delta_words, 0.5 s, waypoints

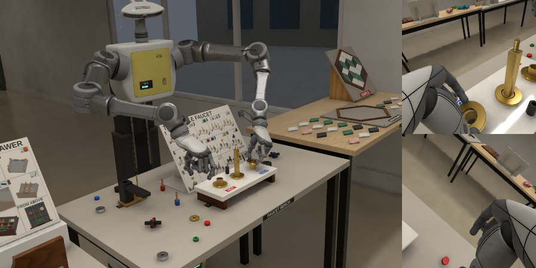R -32 545 1266, 0 100 0, 80 0 -60, 38, tips 13 14 127, 16 88 129, 6 47 80, -11 43 71. L 180 620 1564, -40 90 -17, -45 -3 89, 28, tips 15 -20 124, 16 -80 124, 7 -49 68, -11 -46 60. Base. Camera 717, -2 30 95, 100 6 0

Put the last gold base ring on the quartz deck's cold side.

R right 0t500500500i500500500m500500500r500500500 L down 4 tipaway 0 close 15t507470490i505528487m500500501r500501501
